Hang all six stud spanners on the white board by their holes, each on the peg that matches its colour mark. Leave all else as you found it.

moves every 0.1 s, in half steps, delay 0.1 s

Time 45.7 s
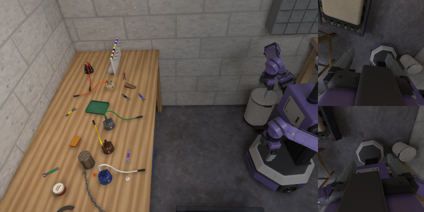C547 R655757511500600500493500600094e686729584 L628768409500600500493500600094e704742386

hold
R500498500 L500498500
R500490500e500490500 L500490500e500490500
R500480500e500480500 L500480500e500480500
R500468500e500468500 L500468500e500468500
R501458502e500458500 L501458502e500458500
R500448500e502450499 L500448500e501450502
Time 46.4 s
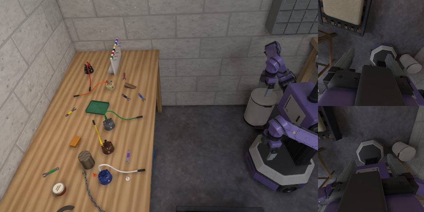C547 R655752511500600500493500600094e686724584 L628763409500600500493500600094e704737387

R500438500e503444497 L500438500e500442504
R500436500e505442496 L500436500e500442504
R500440500e504444498 L500440500e499444503
R500446500e500446500 L500446500e500446500
R500448500e498448501 L500448500e500446500
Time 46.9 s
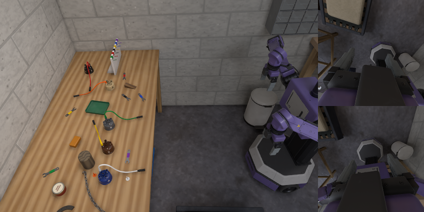C547 R655739511500600500493500600094e686712584 L628750409500600500493500600094e704725387

R500448500e500448500 L500446500e500446500
R500446500e502446499 L500444500e501446502
R502448499e500448500 L500446500e500448500
R502450499e498448501 L500450500e501450497
R500448500e498448501 L500450500e501448497
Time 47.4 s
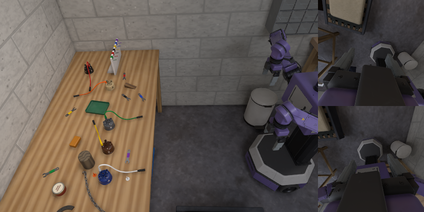C547 R655728511500600500493500600094e686701584 L628739409500600500493500600094e703714387

R500444500e500446500 L500446500e500446500
R500446500e500446500 L501446502e500446500
R501446502e500446500 L503446501e500446500
R501446502e500446500 L500446500e500446500
R500444500e500446500 L500444500e500446500
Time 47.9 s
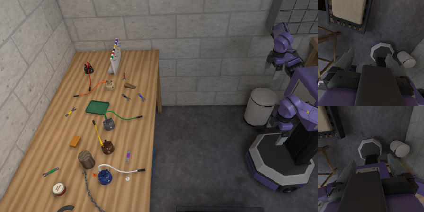C547 R655717511500600500493500600094e686690584 L628728409500600500493500600094e704702387

R500446500e500446500 L500444500e500446500
R500448500e500446500 L500446500e500446500
R500446500e500446500 L500446500e500446500
R500446500e500446500 L500446500e500446500
R500446500e500446500 L500448500e500448500
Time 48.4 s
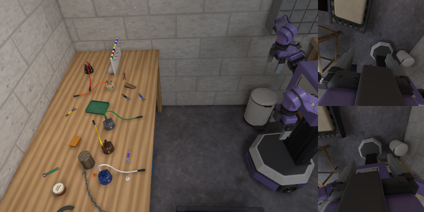C547 R655706511500600500493500600094e686680584 L628717409500600500493500600094e704693387

R500450500e500448500 L500450500e502448499
R500450500e500448500 L500450500e502448499
R500452500e499450503 L500450500e501450497
R500456500e495452504 L500456500e500452496
R501466502e496460506 L500466500e499462494
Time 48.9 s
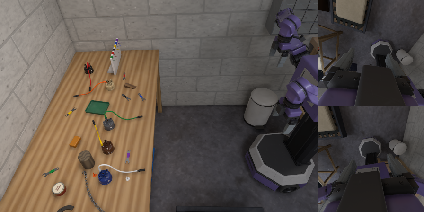C547 R655694511500600500493500600094e686667584 L628705409500600500493500600094e704680387

R500476500e497472503 L500478500e500474496
L500488500
R500494500
hold
hold
hold
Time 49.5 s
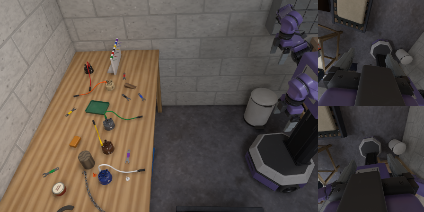C547 R655692511500600500493500600094e686664584 L628703409500600500493500600094e704677386

B504500500
B510500501
L498500501 B517500502
B524500503
B531500504
B538500505
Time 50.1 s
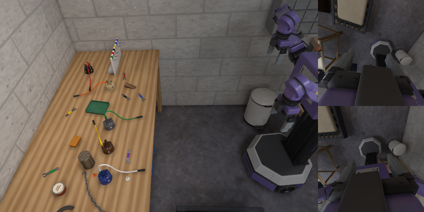C547 R647691510500600500492500600094e675664583 L621702408500600500492500600094e695677385

B543500506
B549500506
B554500507
B559500507
B563501508
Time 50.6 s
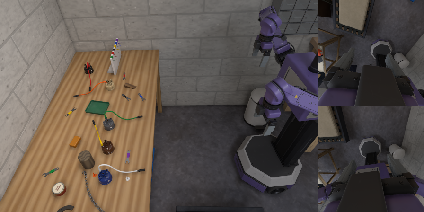C547 R625691507500600500491500600094e654664581 L601702404500600500491500600094e677677383

B567501508
B570501507
B573500507
B575501508
B576501509
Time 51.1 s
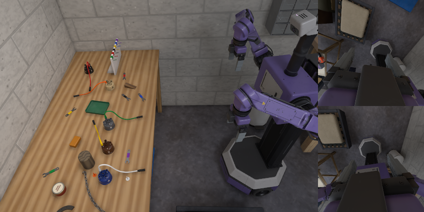C547 R586691500500600500487500599094e609664574 L565702396500600500488500599094e638677377

B576501509
B576500507
B576501508
B574501509
B572501509
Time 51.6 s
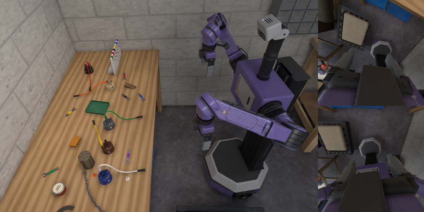C547 R546692491500600500484500599094e567664566 L529702387500600500484500599094e603677370

B569500506
B566500507
B562500507
B558500508
B553500507
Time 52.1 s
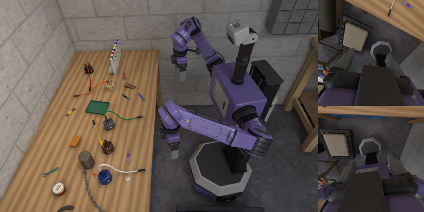C547 R512692483500600500482500598094e532664558 L497703378500600500482500598094e573677364

B547500506
B541500505
B536500505
B529500504
B522500503
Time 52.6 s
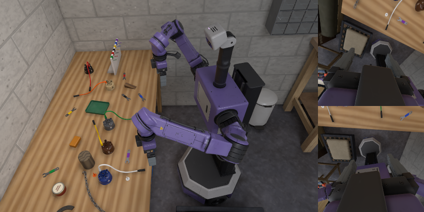C547 R490692477500600500480500598094e510664553 L477703372500600500480500598094e554677360

B515500501
B509500501
hold
hold
hold
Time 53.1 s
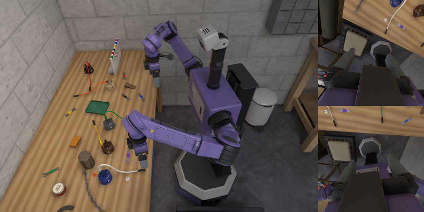C547 R485692475500600500479500598094e506664552 L472703370500600500479500598094e551677359

hold
hold
R483512481496516500460
R467524462493532499460
R448540439489544500460
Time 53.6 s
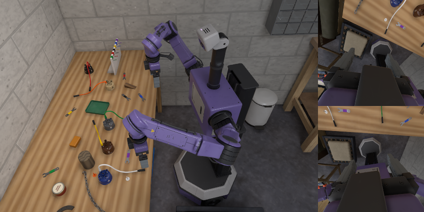C547 R484692474500600499484501599070e505664551 L473702370500600500479500598094e551677359

R436550427488546498481e464512452
R428556418488546498500e461518445
R425556416488548498500e461520438
R425556416488548498500e465520437
R425556416486548497500e466522436
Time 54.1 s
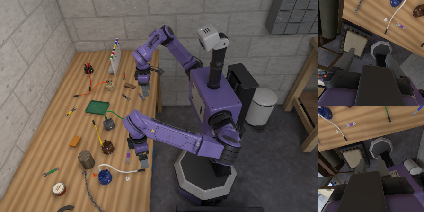C547 R470703458500600492517508598036e498667538 L473703370500600500479500598094e551677359

R428558418486548497500e469526433
R428562418485548495500e471530432
R429564419487546495500e472534429
R429568419487546495500e472538429
R432570422486546493500e475544430
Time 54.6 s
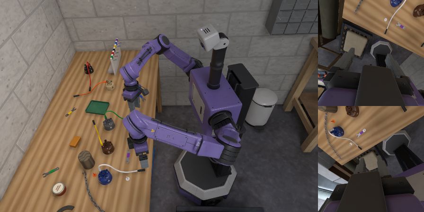C547 R456714443500599484547514587036e493672526 L473703370500600500479500598094e551677359

R434576426486548493500e476548434
R441584432486548493500e478552442
R446592440487548490500
R455602450487546490500
R463608459486546488500
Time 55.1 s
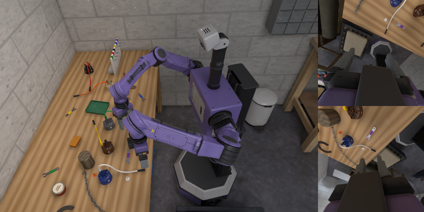C547 R443731427500597476575516564036e488682512 L473703370500600500479500598094e551677359

R473614468486546488500
R484618477486546488500
R489620485486546488500e478536505
R494622492487546486500
R497622497487546484500
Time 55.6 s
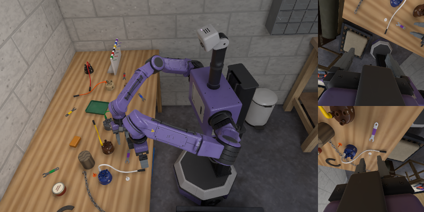C547 R438757420499594467594512531036e483693508 L473702370500600500479500598094e551677359

R499620498487544484500
R501606497487544484500
R501586497487542484500
R502554499491530489500e492520506
hold
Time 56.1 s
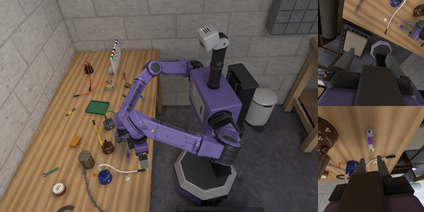C547 R437780420498591459600501499036e480700509 L473703370500600500479500598094e551677359

hold
hold
hold
R500524500
R501548502
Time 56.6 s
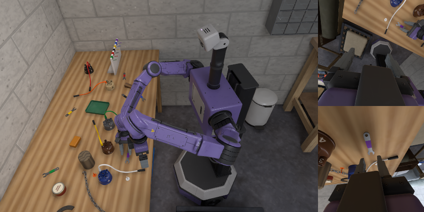C547 R437782420498591458600500495036e479700509 L473703370500600500479500598094e551677359

R503560503
R501552502
R501538502
R500526500
hold
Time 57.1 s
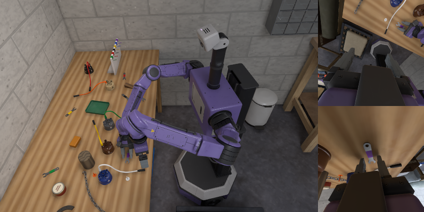C547 R438793420498591458600500495036e479706507 L473703370500600500479500598094e551677359

hold
hold
R500500500500500500474
hold
hold
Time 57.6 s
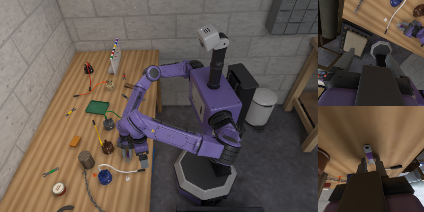C547 R438793420498591458600500495015e478706507 L473702370500600500479500598094e551677359

hold
hold
R501500502500500500495
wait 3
R498490501
R498474501
R498446501e502474514
R498422501
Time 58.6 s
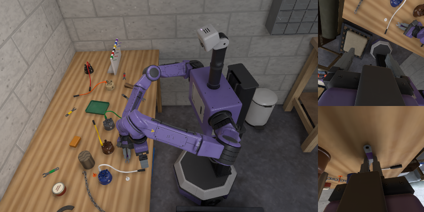C547 R437792420498591458600500495014e479705507 L473703370500600500479500598094e551677359

R498396501499492507500
R497378503498484516500
R494368516499478522500
R491372534500476526500e519428555
R485388563500474526500
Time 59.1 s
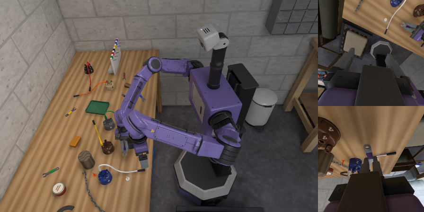C547 R437768421493590457599510504014e482690515 L473703370500600500479500598094e551677359

R480406587500474526500
R474426609500474526500
R472438618500474526500
R471450625503476527500e518480619
R471456627505476526500
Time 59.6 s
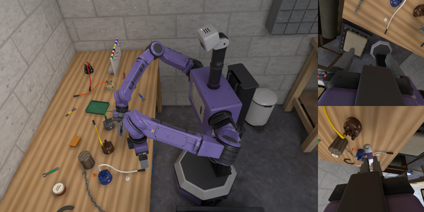C547 R432749441483587454593529522014e486680537 L473703370500600500479500598094e551677359

R470462630505476526500
R471462632505476526500
R469464633505476528500e533516614
R470466630507476527500e535524607
R473470616507476527500e533530593
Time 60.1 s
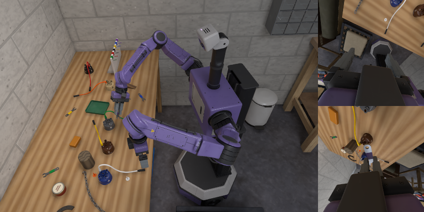C547 R425741468474584452580546538014e492681562 L473703370500600500479500598094e551676359

R476476593506478525500e529526574
R486486558506486519500e520518546
R493494529504492509500
hold
hold
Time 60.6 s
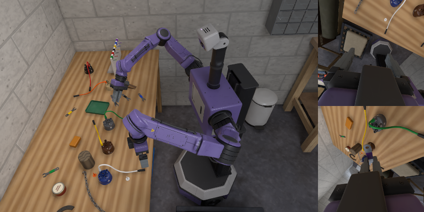C547 R422737484468582452567555549014e496685572 L473702370500600500479500598094e551677359

hold
R500500500
B502500497
B509500489
B520500476
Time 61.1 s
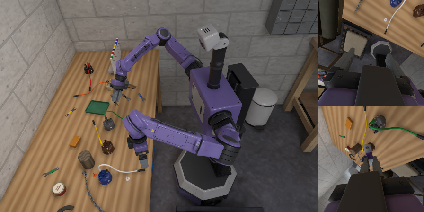C547 R421736485467582452568555548014e496685572 L471702371500600500481500598094e548677359

R494504502 L492502501 B530499462
R491506504 B540498450
B548497440
R498502505 L496500506 B554497433
B559496427
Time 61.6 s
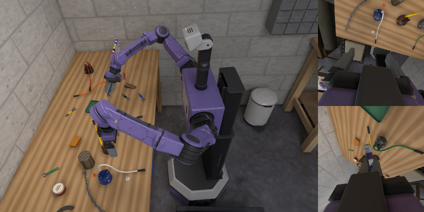C547 R404737511459582459576555535014e494685583 L431703390500600500499500600094e505676363

B562496423
R499500503500502500500 B564495421
B563495421
B561496424
B556496431
